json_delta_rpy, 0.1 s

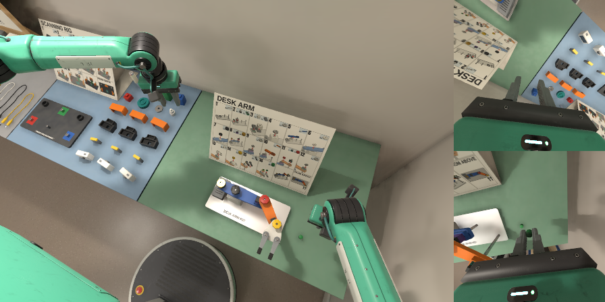R 482 -465 148, 1 -1 -100, -2 -100 1, 13. L 624 115 321, 0 0 -100, -39 92 0, 37. Base. Camera 291 -330 968, 34 27 -90, 43 -90 -11

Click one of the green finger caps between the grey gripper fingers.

{"right": {"position": {"x": -13.3, "y": 15.2, "z": 12.9}, "grip": 0.00}}
